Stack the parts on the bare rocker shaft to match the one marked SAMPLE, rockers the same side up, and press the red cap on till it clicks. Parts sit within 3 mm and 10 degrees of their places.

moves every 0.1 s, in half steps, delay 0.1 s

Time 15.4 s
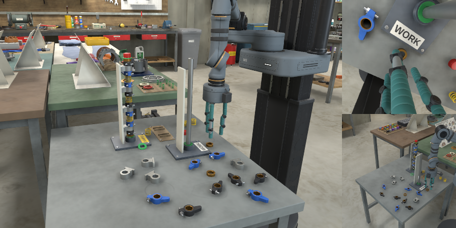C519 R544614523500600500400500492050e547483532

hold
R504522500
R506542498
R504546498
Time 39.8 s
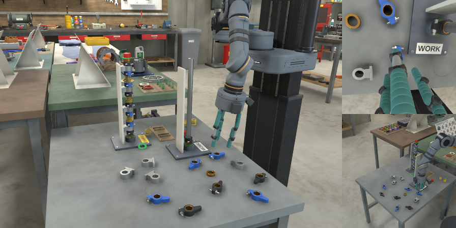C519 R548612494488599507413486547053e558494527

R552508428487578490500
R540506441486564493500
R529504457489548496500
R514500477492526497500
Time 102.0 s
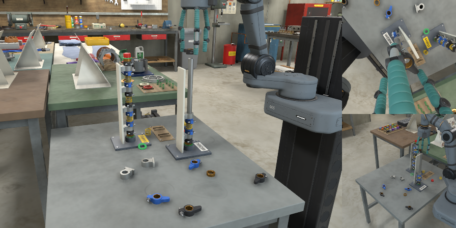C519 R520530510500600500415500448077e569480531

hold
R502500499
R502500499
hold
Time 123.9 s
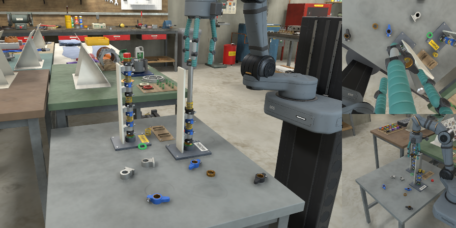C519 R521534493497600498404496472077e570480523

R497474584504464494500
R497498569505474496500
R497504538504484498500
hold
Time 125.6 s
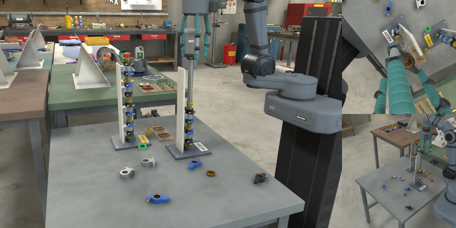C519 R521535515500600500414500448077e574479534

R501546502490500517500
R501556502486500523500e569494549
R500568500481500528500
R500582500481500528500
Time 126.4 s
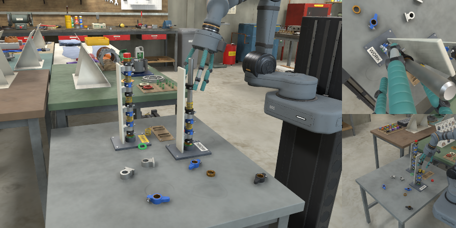C519 R521566514473595484419468452076e593478546

R503544501
R503520501
R503506501
hold
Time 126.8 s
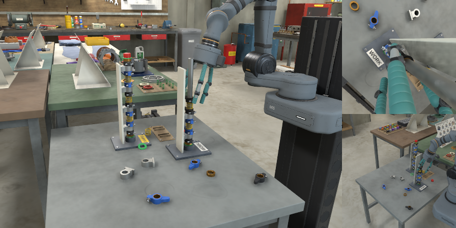C519 R521576514472595483419468452075e589478545

hold
R503504501500500500520
hold
R500500500502498499500
hold
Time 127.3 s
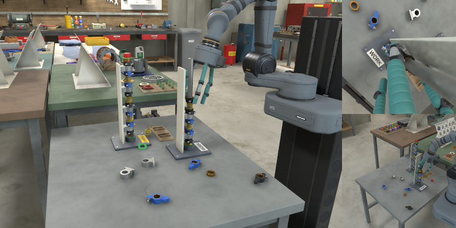C519 R521577514472595483419467452083e589478545

hold
hold
R506486504501500497500
R517464508502500495500
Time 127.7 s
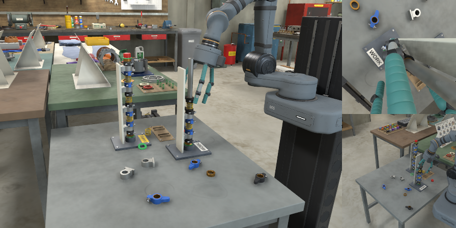C519 R521576514473595484419468451095e589478545

R535460511506504489500
R554476514510508483500
R553502497509524481460e500500500
R539524470507550482460e474498481
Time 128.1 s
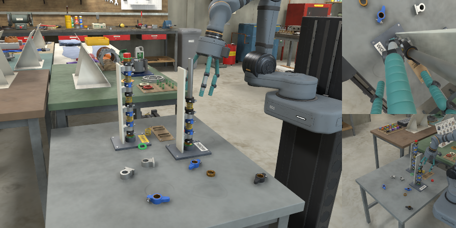C519 R528570517480597488415476452095e594478546

R527538447506572484460e453498451
R518544431504584483465
R510544428500592485500
R503542431497596488500
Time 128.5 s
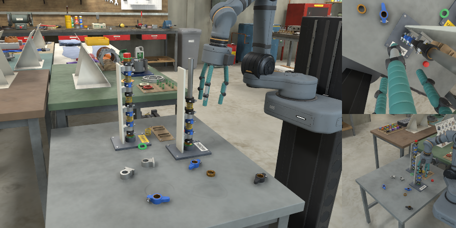C519 R535577506490599500401490499071e586477537

R493542433497596493500
R484540437497596497500
R471540443495598498500
R459540450493598499500
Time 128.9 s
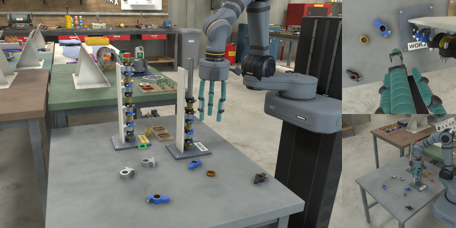C519 R534587492499600503425497567053e573479520

R447542458491598500500
R435542465492598501500
R424540474492596501500
R412540483491596504500
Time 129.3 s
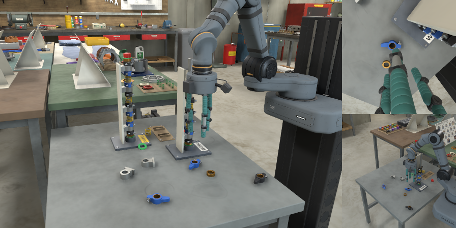C519 R523596482501600498491502600053e559484508

R398540492492598508500
R386540499491598510500
R378540505491594510500
R376538510492588512500
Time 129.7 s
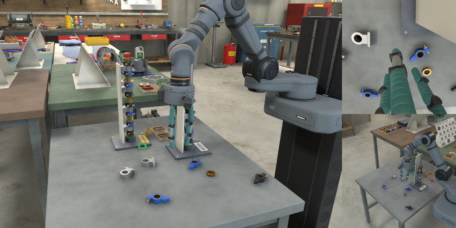C519 R502605479496600493561508579053e544493503

R388532513495576513500
R409524511497560512500
R439514509498538510500
R472504506501516506500
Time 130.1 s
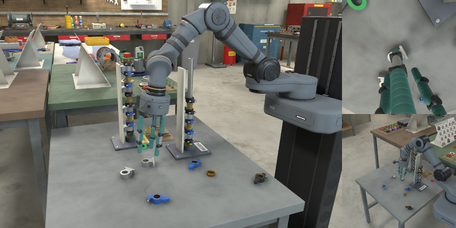C519 R478613481487599494594515532053e532504501

hold
R498496501500500504500
hold
hold
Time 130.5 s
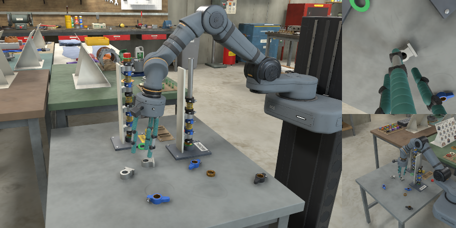C519 R475613481483599495595517525053e531505500

R496520500500498500500
R495540498
R493546499500498500500
R496540500
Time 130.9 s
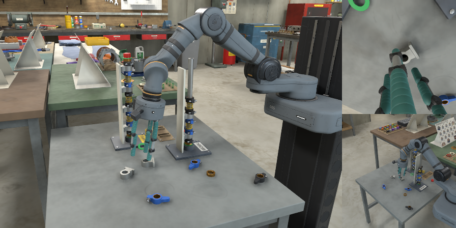C519 R474618481483598495595517526053e529507500

R497526499
R497516499
hold
hold
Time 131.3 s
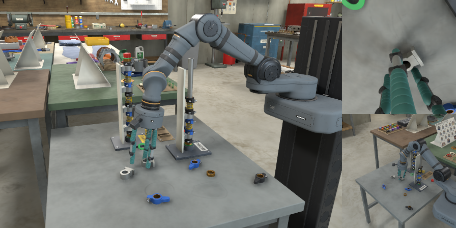C519 R473624481483598495595517526053e526511499

hold
R500500500500500500484
hold
hold
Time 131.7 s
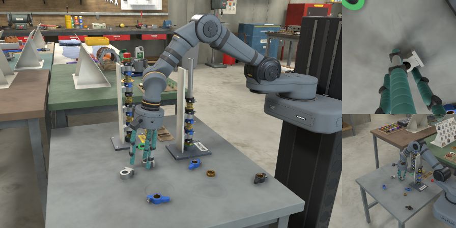C519 R473624481483598495595517526052e526512499

hold
hold
hold
R500498500500500500493
R500482500
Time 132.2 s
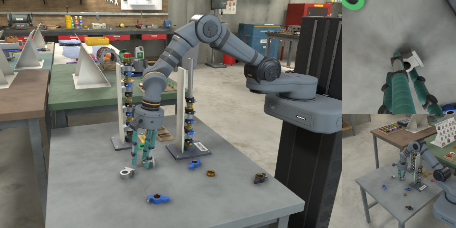C519 R473624481483598495595517526039e526512499

R500468500
R500476500
R500492500500500500504
hold
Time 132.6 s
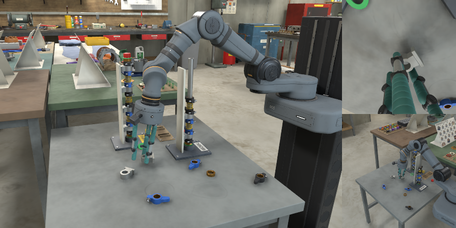C519 R473620481483598495595518526038e528509499

hold
hold
hold
hold
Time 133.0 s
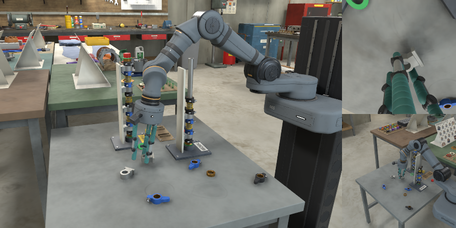C519 R473620481483598495595518526038e528509499

hold
R503500501
hold
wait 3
R500492500e500494504
